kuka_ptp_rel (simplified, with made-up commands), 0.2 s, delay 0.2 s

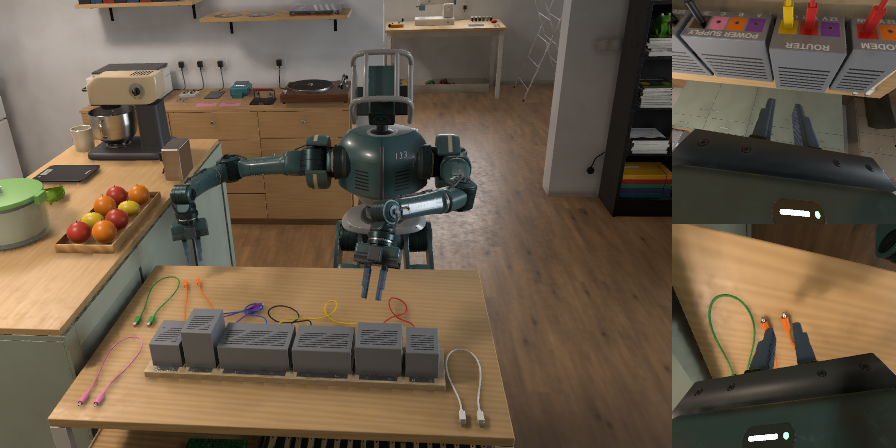R joints 122 106 -116 94 88 -88 147, 319 -589 78, 14 7 -99, -39 92 1, 25. L joints 93 3 -81 50 65 -67 -144, 700 -12 196, 60 -15 -79, 24 97 -1, 25. Torso joints 303. Base. Camera 1988 46 1020, -89 -10 -44, -9 100 -4

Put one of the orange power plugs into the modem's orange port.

R: PTP_REL {A1 -2.60, A2 -1.86, A3 -2.86, A4 -1.19, A5 0.70, A6 4.37, A7 0.60}
L: PTP_REL {A1 -0.04, A2 -0.04, A3 0.01, A4 -0.16, A5 0.04, A6 0.06, A7 -0.11}
